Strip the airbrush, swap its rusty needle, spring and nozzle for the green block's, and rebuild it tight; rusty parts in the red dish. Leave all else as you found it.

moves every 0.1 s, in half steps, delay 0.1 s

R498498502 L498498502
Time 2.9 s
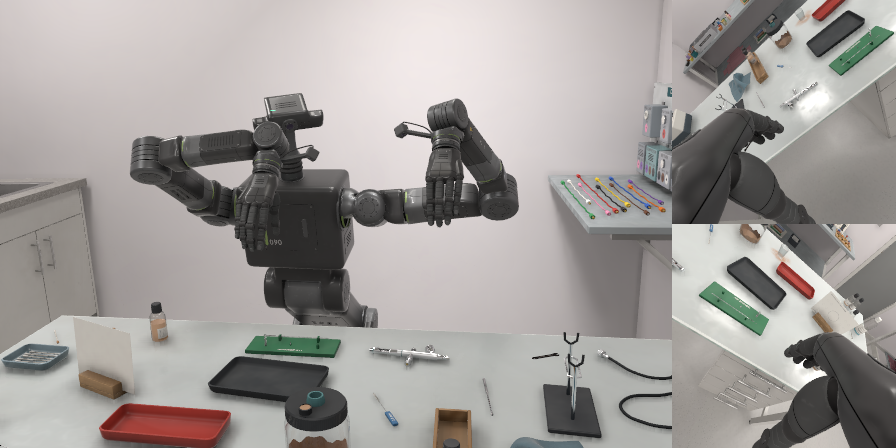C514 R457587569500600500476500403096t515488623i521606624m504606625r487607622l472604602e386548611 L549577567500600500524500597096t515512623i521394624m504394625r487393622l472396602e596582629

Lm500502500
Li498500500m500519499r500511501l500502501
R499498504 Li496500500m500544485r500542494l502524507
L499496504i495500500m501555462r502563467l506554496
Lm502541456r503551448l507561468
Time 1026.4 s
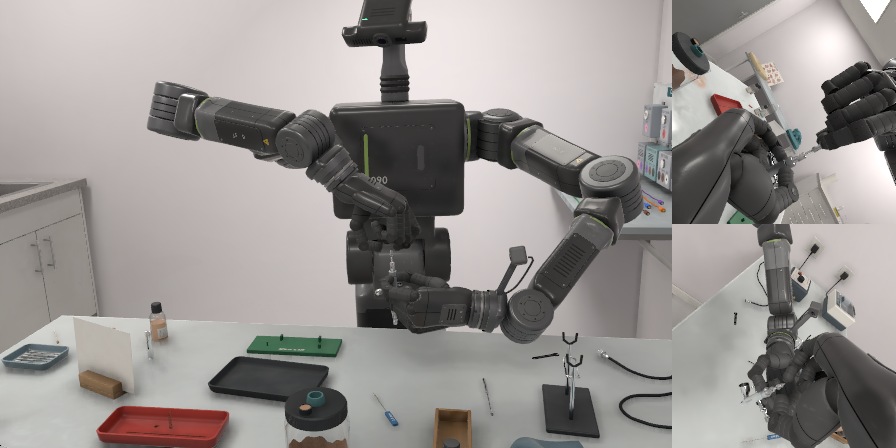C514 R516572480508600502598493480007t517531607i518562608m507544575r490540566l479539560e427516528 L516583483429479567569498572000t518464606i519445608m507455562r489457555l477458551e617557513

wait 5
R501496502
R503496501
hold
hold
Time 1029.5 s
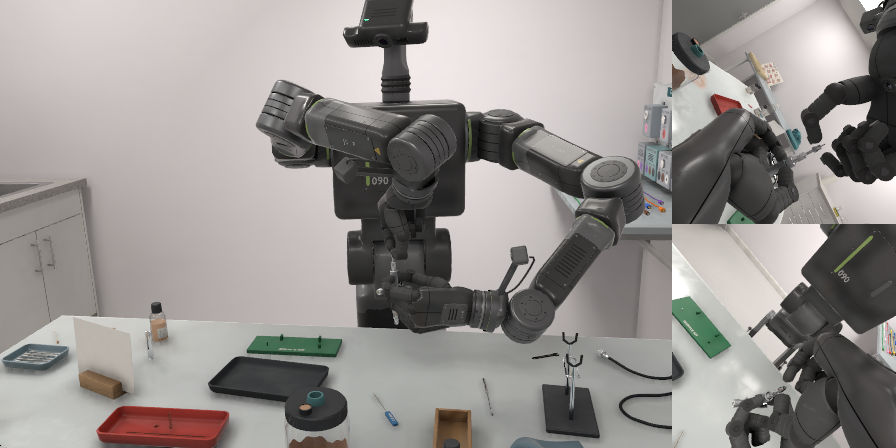C514 R519574482501600508485492599006t517532607i518562608m507544575r490540566l479539560e478519511 L516583483429479567569498572000t518464606i519445608m507455562r489457555l477458551e617557513

hold
hold
R497498503
hold
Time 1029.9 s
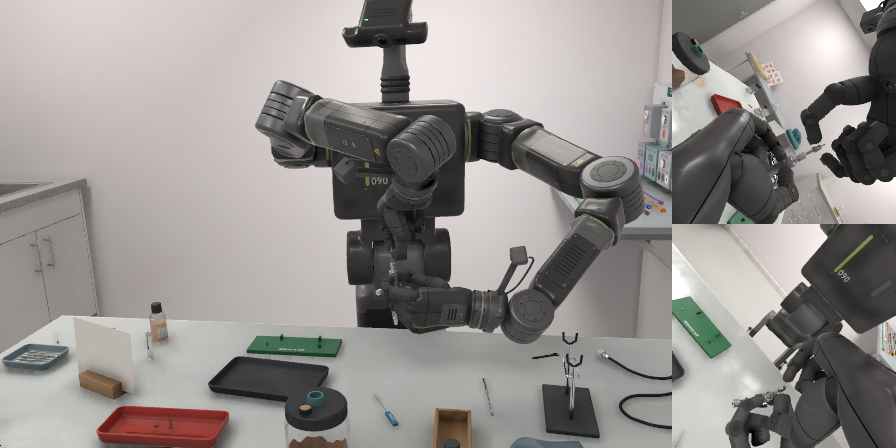C514 R519574482501600508485492599006t517532607i518562608m507544575r490540566l479539560e478519511 L516583483429479567569498572000t518464606i519445608m507455562r489457555l477458551e617557513

hold
R497498503
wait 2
R499498503500504500500t500503500i500496500
R499498503499506503500t500504500i500495500
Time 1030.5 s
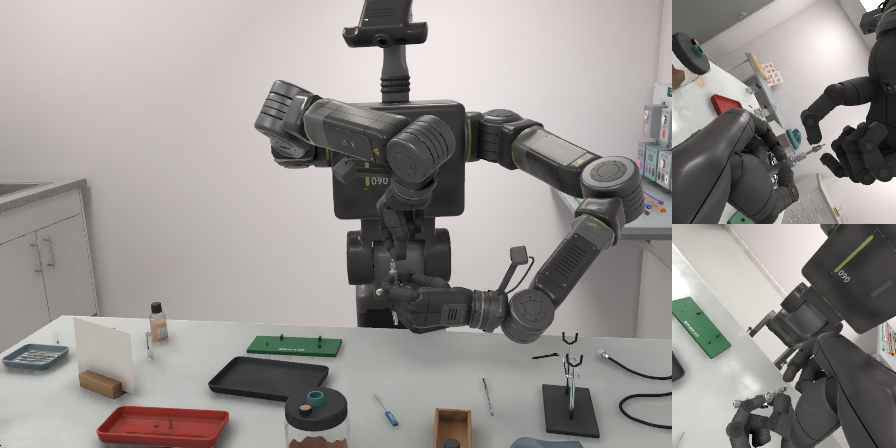C514 R519574482501600508485492599006t517532607i518562608m507544575r490540566l479539560e478519511 L516583483429479567569498572000t518464606i519445608m507455562r489457555l477458551e617557513

R499498503499508503500t500504500i500495500
R499498503500510500500i501495500
R498498501500520500500t500502500i501495500
R498498501500534500500i501495500
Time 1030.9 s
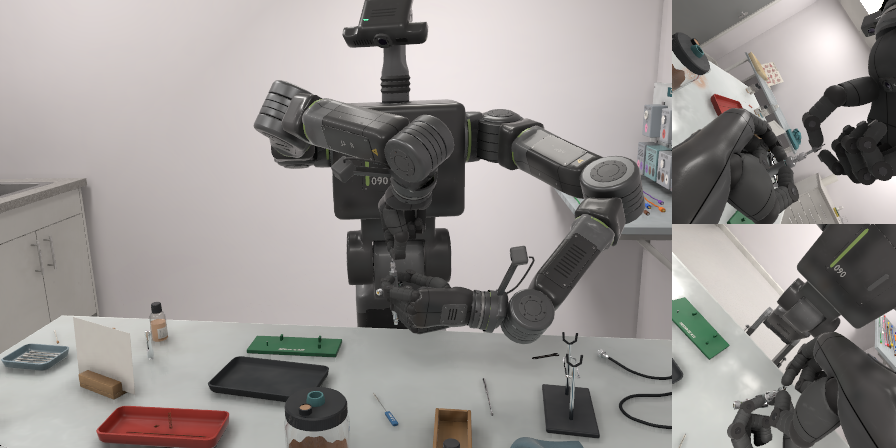C514 R519574482500600508491492599000t517536607i518557608m507544575r490540566l479539560e477519511 L516583483429479567569498572000t518464606i519445608m507455562r489457555l477458551e617557513

R498498501500552500500t500502500i500496500e448518497
R498498501500564500500t500500499i500499499m500500499e430528496
R496498500501572502500t501502497i501497497m500500497r500500498l500500498e421530500
R496498502501574502500t501504496i501496496r500500497
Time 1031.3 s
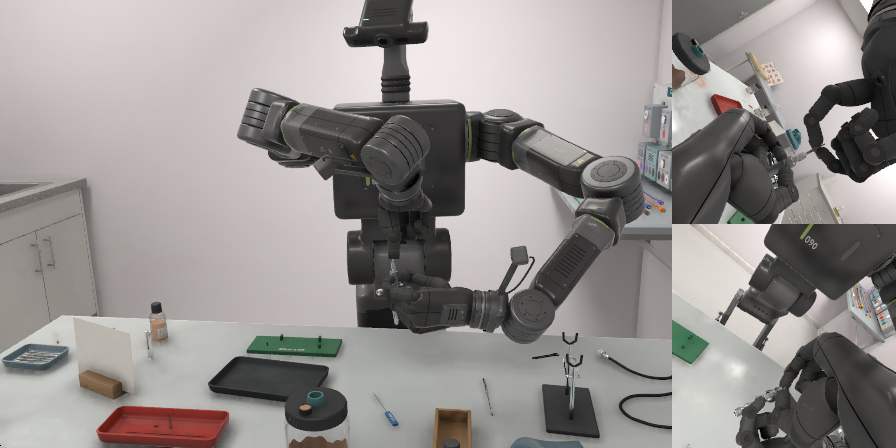C514 R520574481502600508524492597000t517537607i519553608m507544574r490540566l479539560e468522511 L516583483429479567569498572000t518464606i519445608m507455562r489457555l477458551e617557513

R498498501500572500500t501504497i501496497m500500497l501500497e416522513
R498498501500572500500t501505498i501495498m500500497r500500497e414526518
R498498501501574502500m500500497r500500497l501501498e416524524
R498498501501574502500i500495498m500500497l501500498
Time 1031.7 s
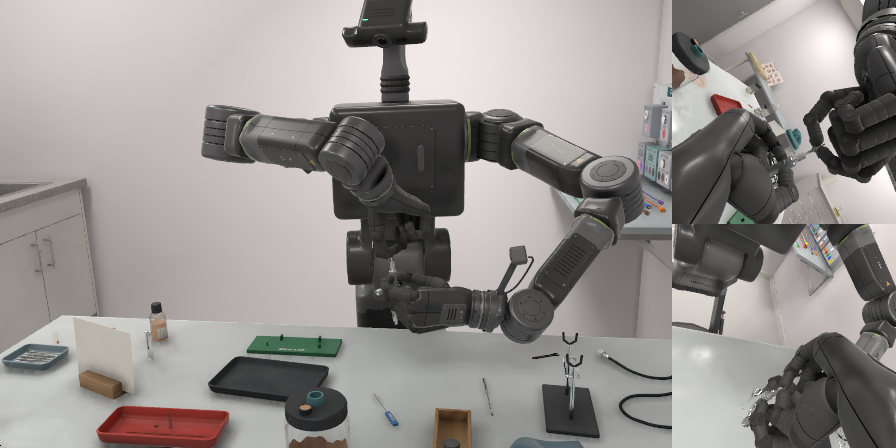C514 R519574481505600506569492572000t518537606i520553607m507544571r490540563l479539557e450526513 L516583483429479567569498572000t518464606i519445608m507455562r489457555l477458551e617557513

R498498501499574503500m500500497r500500497l500500498 Lt501480489
R498498501498572501500e438476534
R498498501500572500500m500500497r500501497l500500498
R498498501500574500500
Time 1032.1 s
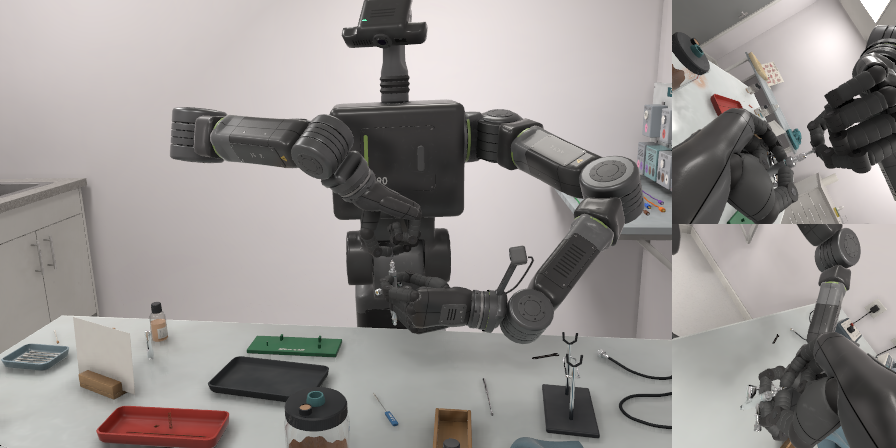C514 R519574480506600504596494527000t518537606i519553608m507544567r490540559l479540554e436525519 L516583483429479567569498572000t517464606i519445608m507455562r489457555l477458551e617557513

R499500503501574502500m500500497r500501498l500501498e468448536
R499498503501574502500
R499496503500570500500e502416534
R499496503498568501500m500501499r500501499l500501499
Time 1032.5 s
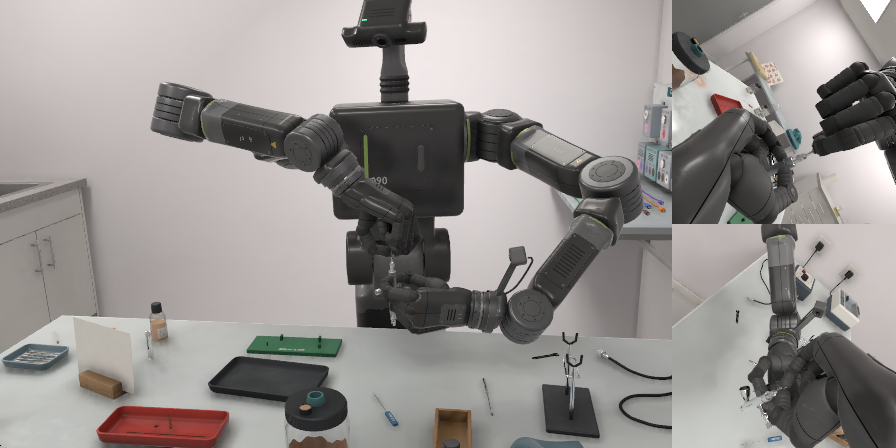C514 R518574480506600501597495475000t518537606i519553608m507544564r490541557l478540552e429514527 L516583483429479567569498572000t517464606i519445608m507455562r489457555l477458551e617557513

R501498502499564503500
R502498504501560502500
R501498502500556500500t500505498r500502499
R499498503500552500500e588416531
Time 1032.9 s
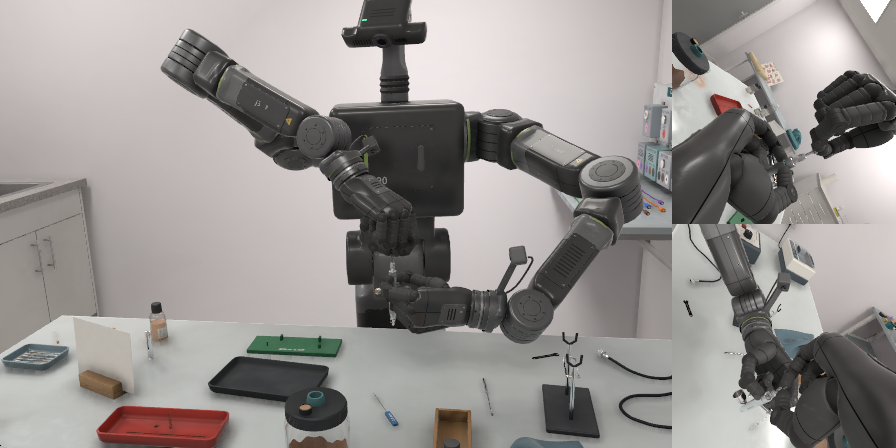C514 R518574480504600498576495435000t518537606i519553608m507545563r490542556l478541551e438493534 L516583483429479567569498572000t517464606i519445608m507455562r489457555l477458551e617557513

R497498503501548502500e552460514
R497500503503550501500e515498495
R496498502500560500500e500518480
R496498502500570500500e501530469
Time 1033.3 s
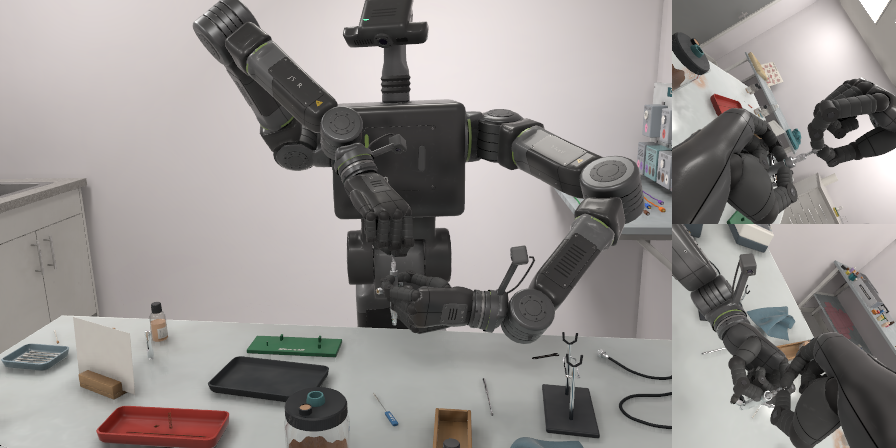C514 R518574480503600497548496412000t517537606i519553608m507545563r490543555l478541551e450482537 L516583483429478567569498572000t517464606i519445608m507455562r489457555l477458551e617557513

R499498503498574501500e517528464
R500498504501574502500
R502498505501572502500e557508475
R502498504499570503500e546524466
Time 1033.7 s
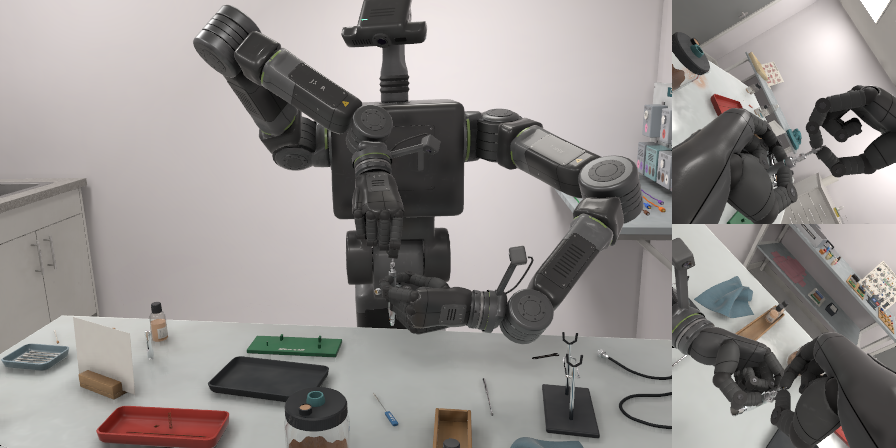C514 R517574480501600496499496400000t517537606i519553608m507545563r490543555l478541551e453486531 L516583483429479567569498572000t517464606i519445608m507455562r489457555l477458551e617557513

R500498504499560503500t501506498i501494497e529540461
R497498503501546502500e517542464
R497498503501524502500 Lt504481489
R497498503500508500500
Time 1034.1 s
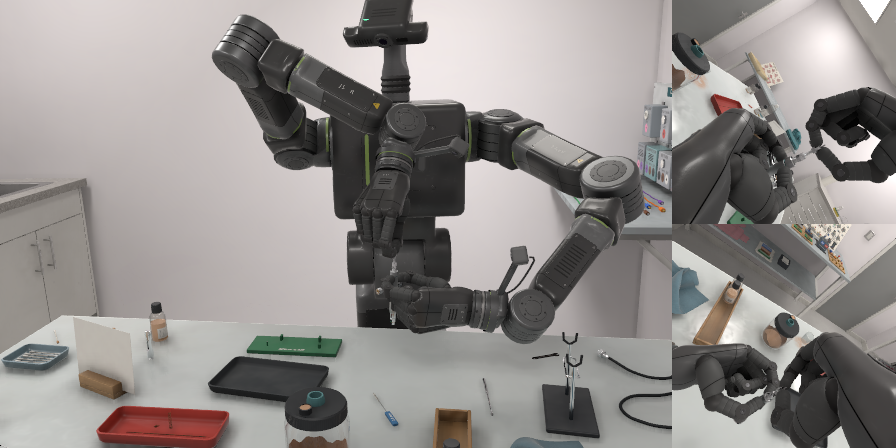C514 R518574481498600497458496409000t517537607i519552608m507545563r490543555l478541551e460492525 L516583483429478567569498572000t517464606i519445608m507455562r489457555l477458551e617557513

hold
R499498503500500500500
hold
hold
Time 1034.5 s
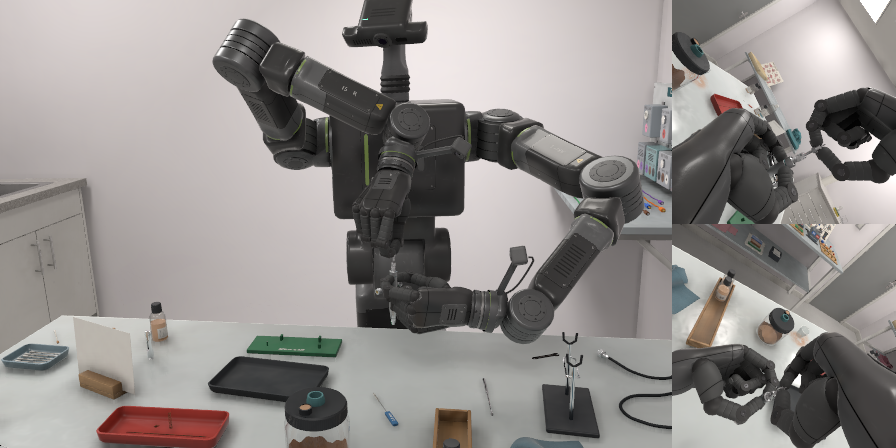C514 R517574481498600497455496411000t517537607i519553608m507545563r490543555l478541551e461493524 L516583483429479567569498572000t518464606i519445608m507455562r489457555l477458551e617557513

Rt500503498i500497498e496508495
R499500503503496501500t500499500i500501500
R499498503503486501500e479522492
R499498503500474500500t500498500i500502500
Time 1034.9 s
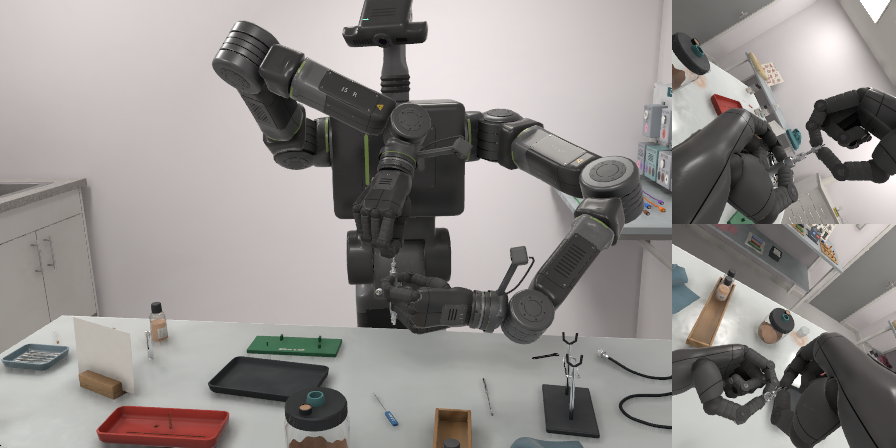C514 R517574481497600498456496411000t517537607i519553608m507545563r490543555l478541551e460494523 L516583483429479567569498572000t518464606i519445608m507455562r489457555l477458551e617557513

R498498501499452498500t500497500i500502500
R498498501501430497500t500496500i499504500
R498498501501412497500t500495500i499508500m500499505r500499502l501498502
R498498501501400497500t500498500m500498507r500498506l501498506e403536523
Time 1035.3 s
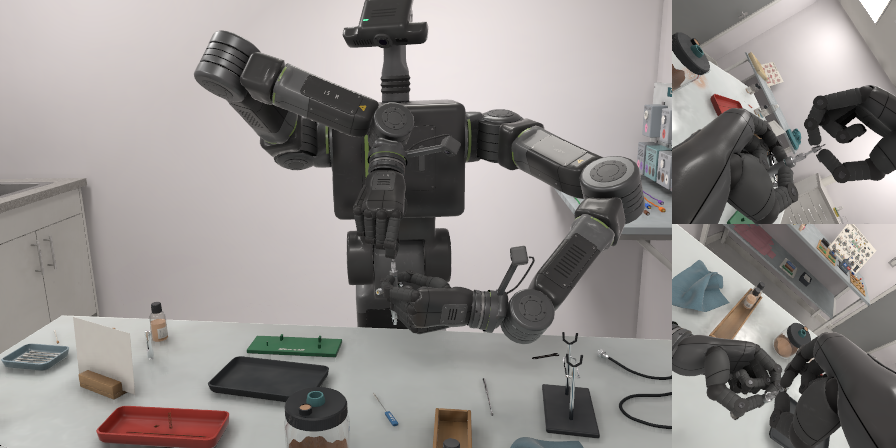C514 R518574481498600498486497401002t517533607i519556608m507545563r490543555l478541551e449498524 L516583483429478567569498572000t518464606i519445608m507455562r489457555l477458551e617557513

R500498500500402496500m500498507r500498504l500500504
R500498500500412496500m499500506r500498507l500500503
R503498501500420496500m499500505l500500502
R504496500500424496500r500499505
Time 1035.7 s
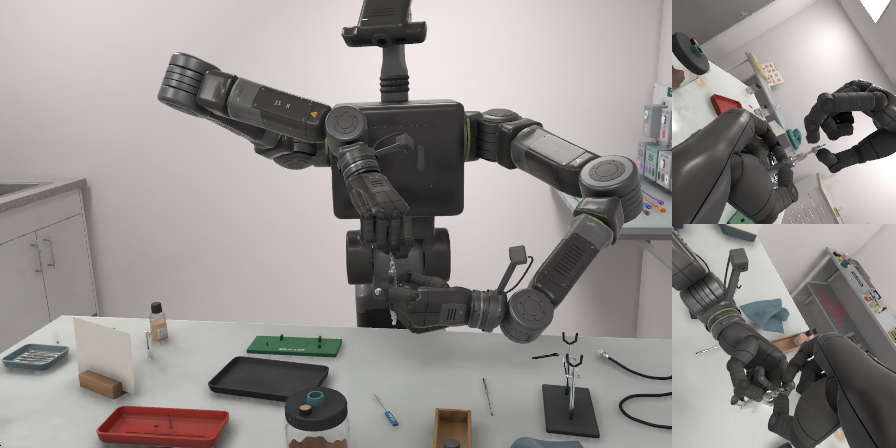C514 R518574480501600498551498414006t517531607i518563608m507543571r490541561l478540556e432506528 L516583483429479567569498572000t518464606i519445608m507455562r489457555l477458551e617557513

R504498500500428496500m500500502l500500502e473564492
R503498501498428496500l500500502e479596481
R501500502499420498500e495622469
R501498502501412497500l501499501e519616463
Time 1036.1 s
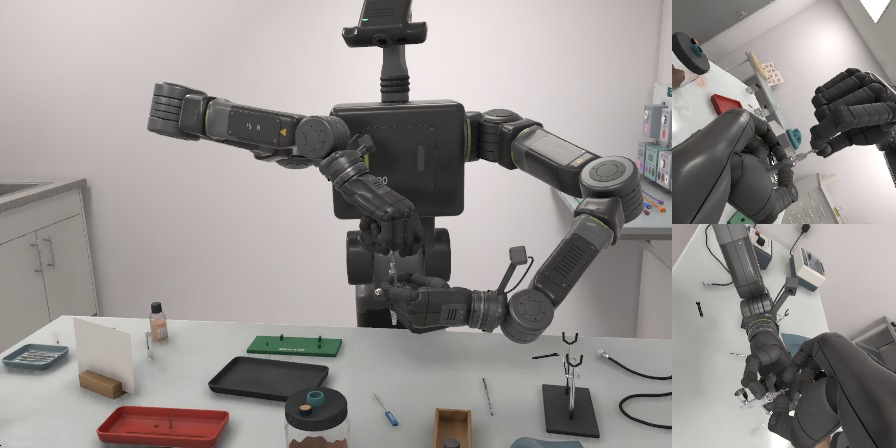C514 R519574480505600500587496451007t517531607i518563608m506543574r490540566l478540558e426519527 L516583483429479567569498572000t518464606i519445608m507455562r489457555l477458551e617557513

R502500504501404497500
R504498505498398496500
R506498504498392496500
R506498504500392496500
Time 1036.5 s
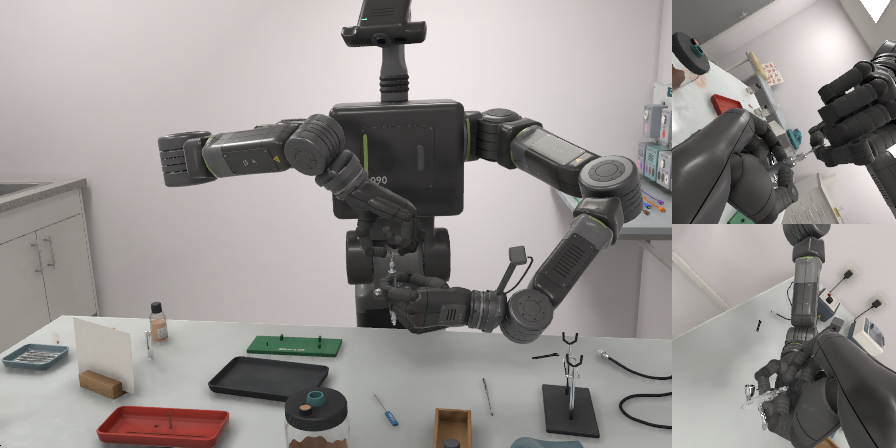C514 R518574480505600504599494515007t517531607i518563608m506543574r490540566l479539559e433537519 L516583483429479567569498572000t518464606i519445608m507455562r489457555l477458551e617557513

R505498507501392497500e612492457
R502498505499394498500e613480468
R501496506499402498500
R499498507500420500500e588476485
